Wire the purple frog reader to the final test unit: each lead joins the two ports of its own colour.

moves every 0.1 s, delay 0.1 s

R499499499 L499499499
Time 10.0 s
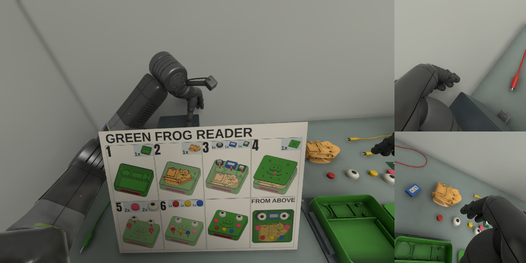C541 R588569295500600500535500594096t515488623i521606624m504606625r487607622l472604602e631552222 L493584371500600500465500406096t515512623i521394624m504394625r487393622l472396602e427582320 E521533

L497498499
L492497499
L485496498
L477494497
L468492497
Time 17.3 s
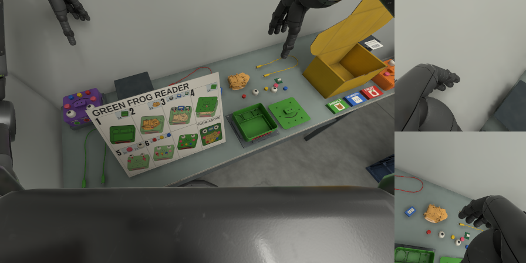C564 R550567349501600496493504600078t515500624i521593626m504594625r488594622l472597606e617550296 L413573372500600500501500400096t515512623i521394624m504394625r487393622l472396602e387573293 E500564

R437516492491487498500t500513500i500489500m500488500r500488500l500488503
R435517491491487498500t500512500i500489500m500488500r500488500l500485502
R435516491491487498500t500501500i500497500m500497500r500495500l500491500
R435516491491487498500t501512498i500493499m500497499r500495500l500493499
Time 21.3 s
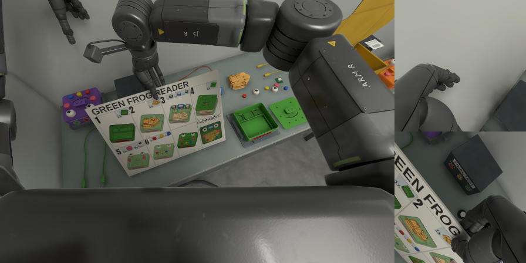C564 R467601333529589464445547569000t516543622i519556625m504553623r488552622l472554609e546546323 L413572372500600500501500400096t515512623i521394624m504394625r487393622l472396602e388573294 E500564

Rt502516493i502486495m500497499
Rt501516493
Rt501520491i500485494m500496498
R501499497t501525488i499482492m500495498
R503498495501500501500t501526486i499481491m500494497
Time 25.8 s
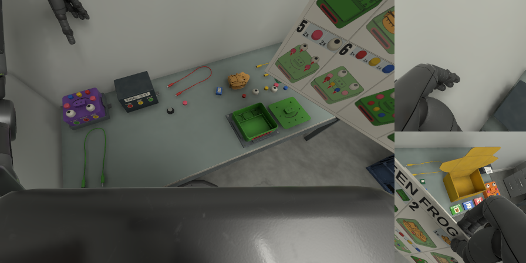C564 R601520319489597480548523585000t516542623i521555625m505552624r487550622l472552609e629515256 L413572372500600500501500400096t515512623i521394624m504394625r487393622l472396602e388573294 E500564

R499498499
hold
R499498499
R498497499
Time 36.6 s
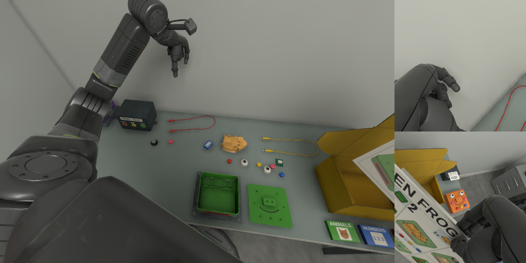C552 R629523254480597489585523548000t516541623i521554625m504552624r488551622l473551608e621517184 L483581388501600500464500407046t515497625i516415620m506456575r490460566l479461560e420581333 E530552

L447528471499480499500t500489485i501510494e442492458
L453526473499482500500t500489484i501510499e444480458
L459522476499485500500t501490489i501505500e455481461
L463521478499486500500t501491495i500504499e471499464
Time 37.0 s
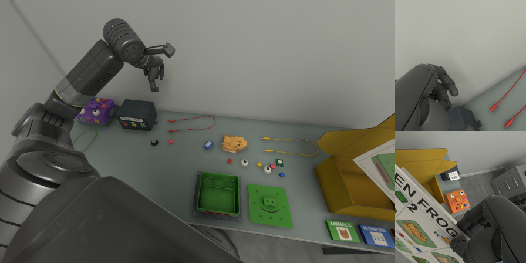C552 R629523254480597489585523548000t516541623i521554625m504552624r488551622l473551608e622517185 L465591379503600500487500401031t516487614i517427608m506456575r490460566l479461560e398579318 E530552

L460523478500485500500t501492499i500502500e483524460
L453528474500482500500t500495498i501507497m500500499r500500499l500500499
L445532470499479499500t500502500i500501500r500499500
L440533467499478499500t501498500
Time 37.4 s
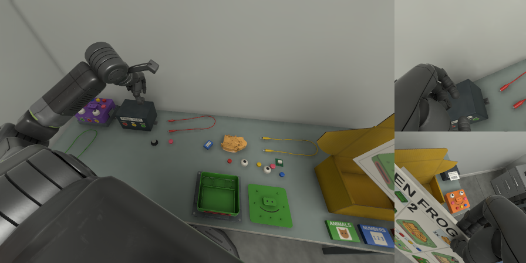C552 R629523254480597489585523548000t516541623i521554625m504552624r488551622l473551608e622517185 L448601369504600501509501400016t517476606i518434607m506456574r490460566l479461560e389585302 E530552

L440533467499478500500t501495499i501504499r500500499
L441534467499477500500t501485495i502513494m500500497r500500497l500500498
L442534468499477500500t500499500i500499500m500500501r500500501l500500501e508522433
Ri499480490r500499500 L443534468499478500500i499493503e511516435
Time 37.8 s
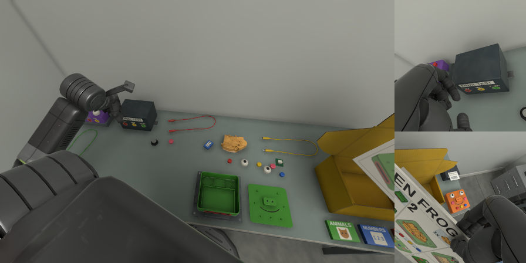C552 R629523254480597489585523548000t516541623i521554625m504552624r488551622l473551608e622517185 L425613356505600502538500408007t518470604i519440605m506456573r490460564l479461558e391601276 E530552

L442534468500478500500m500500502r500500502e514512438
L443533468500478500500e519512445
L443533468500478500500e525514452
Ri500479489m500491495 L443532468500478500500
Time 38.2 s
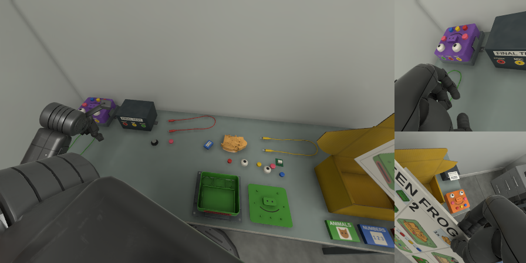C552 R629523254480597489585522548000t516541623i519554625m504552624r488550622l473551608e622517185 L403625344505600504563500423013t517473606i518433608m506456574r490460566l478461560e396607253 E530552

L444532469500478500500
L443533469500478500500
Ri498481490m501492495 L444532469501479500500
L445531469501479500500
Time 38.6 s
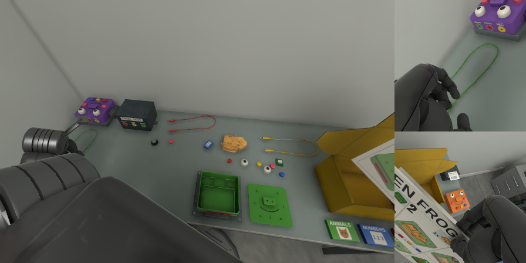C552 R629523254480597489585522548000t516541623i521554625m503552623r488551622l473551608e622517185 L381638332505600506583499444013t518473606i518433608m506456574r490460566l478461560e405611239 E530552

L449529472501480500500e510503490
Ri497482491m502493496 L457525477500483500500
L466519482500487501500
L476513488500490501500
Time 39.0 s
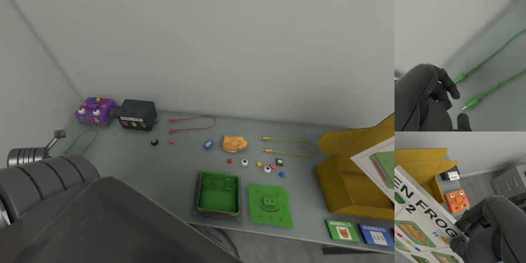C552 R629523254480597489585522548000t516541623i522554625m503552623r488551622l473551608e622517185 L361649321504600508595499467013t518473606i518433608m506456574r490460566l478461560e409612235 E530552

Ri500479490m501491495 L486508493500494501500
L494503498
hold
hold
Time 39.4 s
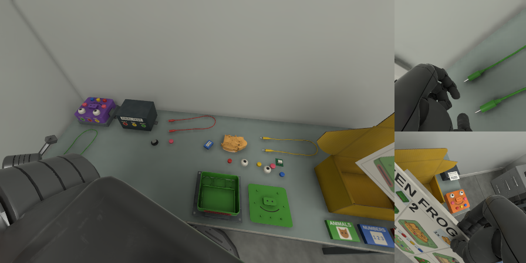C552 R629523254480597489585522548000t516541623i520554625m504552623r488550622l473551608e622517185 L354653317502600509597500477013t518473606i518433608m506456574r490460566l478461560e410613235 E530552

hold
hold
L501500502
L501500503
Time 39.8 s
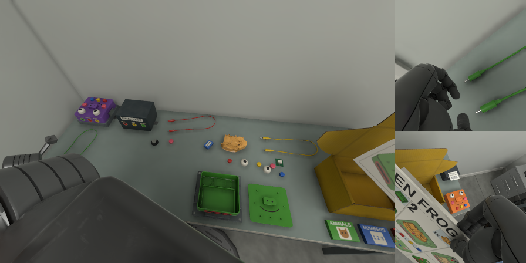C552 R629523254480597489585522548000t516541623i520554625m504552623r488550622l473551608e622517185 L354653317502600508597500476013t518473606i518433608m506456574r490460566l478461560e410613235 E530552

hold
hold
hold
L501504503
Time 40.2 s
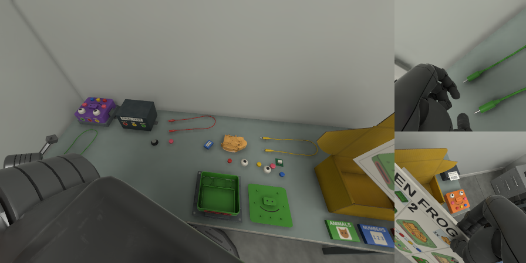C552 R629523254481597489585522548000t516541623i520554625m504552623r488550622l473551608e622517185 L354653317502600508597500476013t518473606i518433608m506456574r490460566l478461560e410613236 E530552

L501508507500501500500
L503516512500502500500
L503521515500502500500
L504524515500502500500
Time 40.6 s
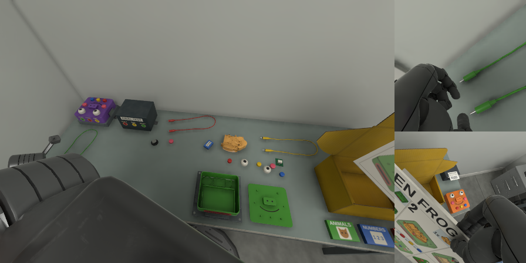C552 R629523254480597489585522548000t516541623i520554625m504552623r488550622l473551608e622517185 L355656319502600508597500475013t518473606i518433608m506456574r490460566l478461560e411614237 E530552

L502522512
L502517507500501500500
L501511503
hold
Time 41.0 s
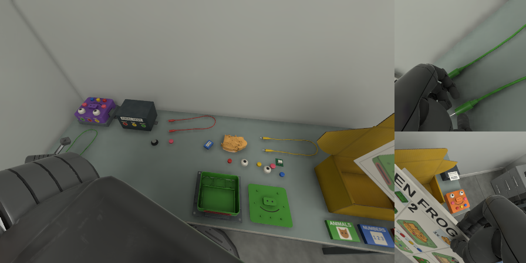C552 R629523254480597489585522548000t516541623i520554625m504552623r488550622l473551608e622517185 L356664324502600508596500473013t518473606i518433608m506456574r490460566l478461560e412617241 E530552

hold
Rt501526487m500492496 L500500501
hold
hold
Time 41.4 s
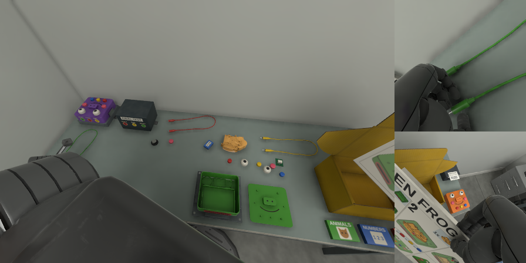C552 R629523254481597489585522548000t516541623i520554625m504552623r488550622l473551608e622517185 L356666324502600508596500473013t518473606i518433608m506456574r490460566l478461560e413617242 E530552

Rm502494497
L500501500
L500502500
Rm501492496 L500503500
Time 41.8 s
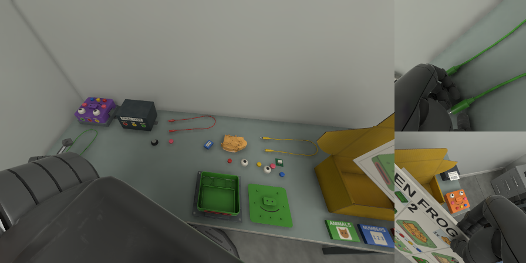C552 R629523254480597489585522548000t516541623i520554625m504552623r488551622l473551608e622517185 L356666324502600508596500473013t518473606i518433608m506456574r490460566l478461560e413617242 E530552

L500502501
L500502501
Rm500491495 L500503501
hold
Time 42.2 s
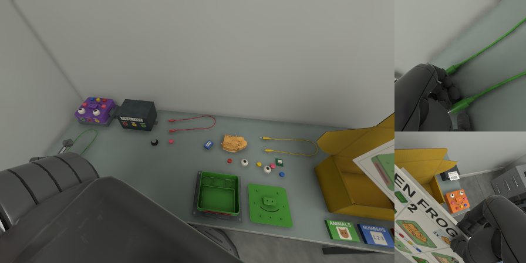C552 R629523254480597489585522548000t516541623i520554625m505552624r488551622l473551608e622517185 L356667324502600509596500473013t518473606i518433608m506456574r490460566l478461560e413617242 E530552

hold
Li499499501
Lt499501501
hold
